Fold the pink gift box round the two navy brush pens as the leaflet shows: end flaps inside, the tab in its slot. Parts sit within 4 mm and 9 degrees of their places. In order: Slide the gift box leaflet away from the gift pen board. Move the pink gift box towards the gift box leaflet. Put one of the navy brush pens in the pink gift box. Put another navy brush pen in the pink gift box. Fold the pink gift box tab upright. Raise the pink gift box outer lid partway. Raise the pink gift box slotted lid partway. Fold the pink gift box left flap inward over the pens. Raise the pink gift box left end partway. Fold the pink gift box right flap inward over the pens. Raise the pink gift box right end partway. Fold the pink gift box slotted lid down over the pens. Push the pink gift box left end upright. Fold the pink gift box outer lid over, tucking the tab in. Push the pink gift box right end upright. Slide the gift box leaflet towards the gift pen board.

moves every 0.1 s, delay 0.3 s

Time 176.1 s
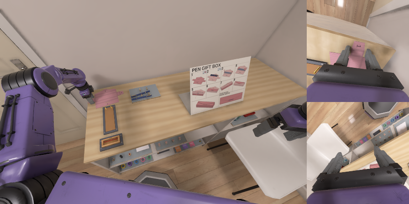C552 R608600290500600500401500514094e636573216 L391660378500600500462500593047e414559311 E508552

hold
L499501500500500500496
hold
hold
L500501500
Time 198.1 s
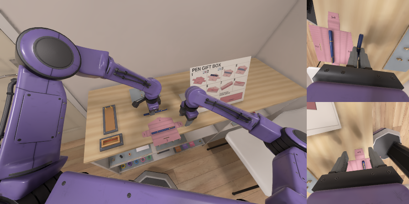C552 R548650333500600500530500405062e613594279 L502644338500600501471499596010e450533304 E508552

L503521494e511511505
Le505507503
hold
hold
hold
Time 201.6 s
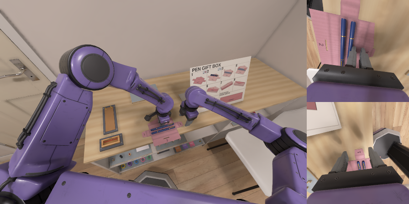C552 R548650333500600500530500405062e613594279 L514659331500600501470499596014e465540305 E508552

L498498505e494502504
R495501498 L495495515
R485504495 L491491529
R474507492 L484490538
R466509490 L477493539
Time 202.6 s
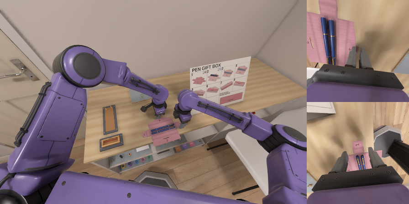C552 R539653330500600500530500405062e609595283 L508656343500600500470500596014e457543309 E508552

hold
hold
hold
R499508499 L500505500500501500486
R499516499 L501511501
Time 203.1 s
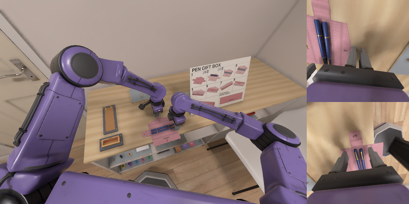C552 R533654328500600500529500404062e605597285 L506656346500600501470499596014e456544310 E508552

R499521499 L501514501
R499519500 L501512501
R499513500 L500508500
Re499506498
hold
L500501500499500500500
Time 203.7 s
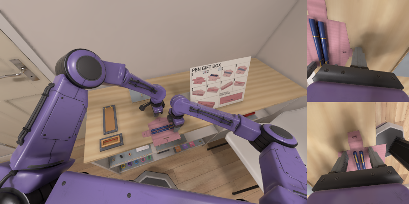C552 R532659327500600500529500404062e604599284 L506659346500600500471500596000e457546311 E508552

hold
hold
hold
L500501499
L500500498500499500500
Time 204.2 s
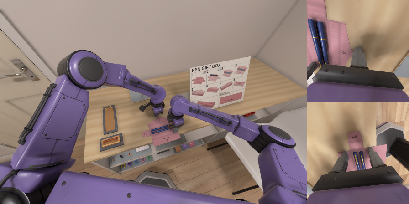C552 R532660328500600500529500404062e604600285 L506660346500600500471500596000e457547311 E508552

L501500497
L501500496
hold
L501500498
L501499499
L501498499
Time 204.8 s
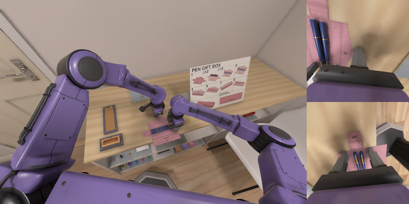C552 R532660328500600500529500404062e604600285 L507660345500600500470500596000e457546311 E508552

L501497499
L501497499
L501496498
L502496497
L502497495
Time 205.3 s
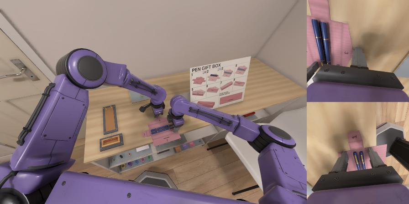C552 R533660328500600500529500404062e604600285 L507659345500600501470499595000e457545311 E508552

L502498494
L503499494
L502501495
L502503495
L502505495
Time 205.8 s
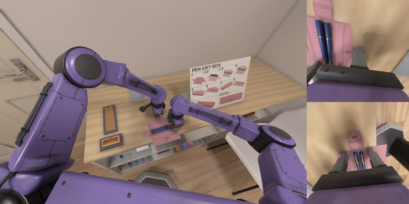C552 R533660328500600500529500404062e604600285 L507658344500600501470499595000e457544310 E508552

L502507496
L501507498
L500505499
hold
L500502501
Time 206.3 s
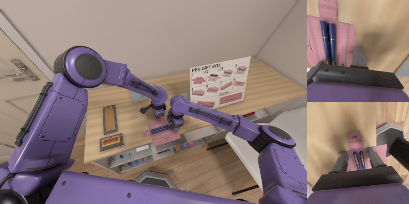C552 R532660328500600500529500404062e604600285 L508658341500600500470500596000e458544310 E508552

hold
hold
L500500501
L499497502
L498493504
L493492507
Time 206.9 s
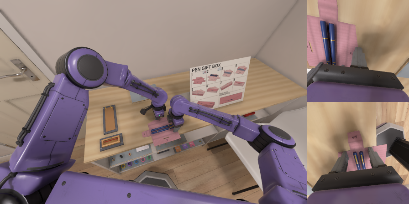C552 R532660328500600500529500404062e604600285 L508659341500600500470500596000e459544310 E508552

L488495509
L483501510
L483506509
L487506506
hold
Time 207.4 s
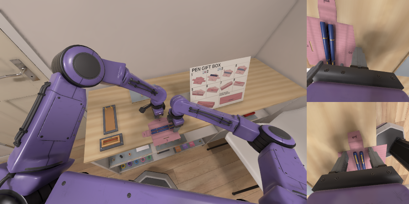C552 R532660328500600500529500404062e604600285 L506657342500600500470500595000e457543310 E508552

hold
hold
L500501501
hold
hold
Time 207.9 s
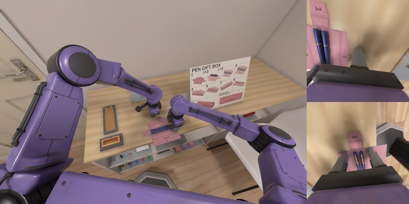C552 R532660328500600500529500404062e604600285 L502658344500600500470500596000e454543310 E508552

hold
L500501502
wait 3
L500503498e498503502
L501505495e499503501
L502506493e501501500
L503504493
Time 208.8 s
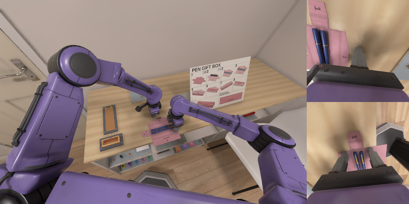C552 R532660328500600500529500404062e604600285 L502659345500600500470500596000e454544311 E508552

L503501493
L502501493
L501500495
L501499497
L501496499
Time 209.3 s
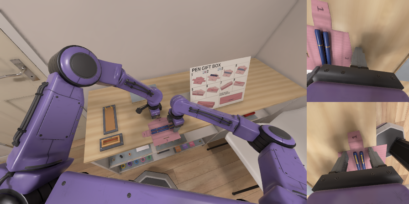C552 R532659328500600500529500404062e604600285 L502660342500600501470499595000e455544310 E508552

L501494498
L502491497
L502489495
L503488492
L504489489
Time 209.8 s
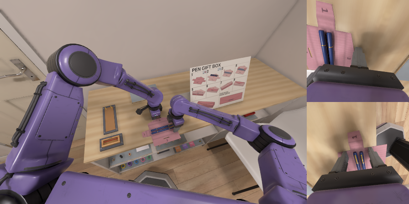C552 R532659328500600500529500404062e604600285 L503659341500600501470499595000e455542310 E508552

L505492487
L505495485
L505499484
L505502485
L504503490
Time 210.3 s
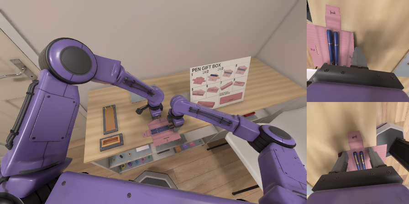C552 R533659328500600500530500405062e604600285 L503654338500600501470499595000e455538307 E508552

L502501495
hold
hold
hold
hold
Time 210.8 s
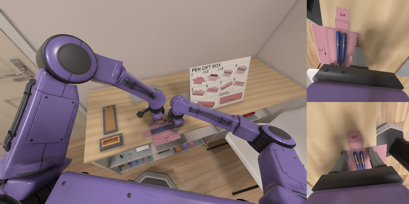C552 R532659328500600500530500405062e604600285 L505654333500600501470499595000e456536306 E508552

Le491505505
Le482511510
Le475516514
L500499502e474517514
L499493506e477511509
L498487507
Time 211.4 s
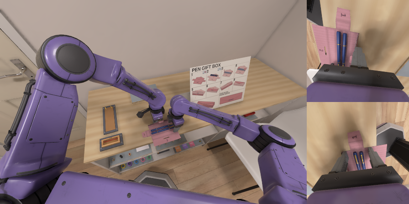C552 R532659328500600500530500405062e604600285 L505654333500600500470499596000e454537307 E508552

L500485501
L506487481
L518493439
L525500407e538470474
L525510402e548476473
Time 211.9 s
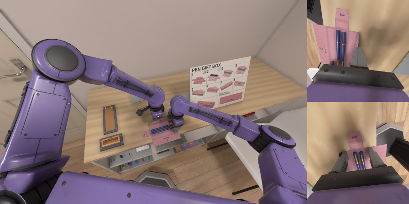C552 R532659328500600500530500405062e604600285 L505650334500600500470500595000e446541310 E508552

L519518421e543491482
L512525451
L506529474
L503527490
L501521499
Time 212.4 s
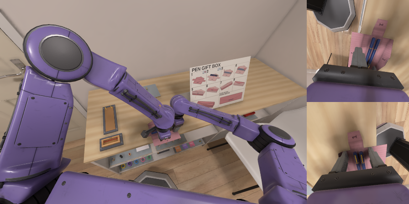C552 R532659328500600500530500405062e604600285 L513651304500600501470499596000e460531302 E508552

L500513503
L499506505
L498501505
L498499506
L498497505
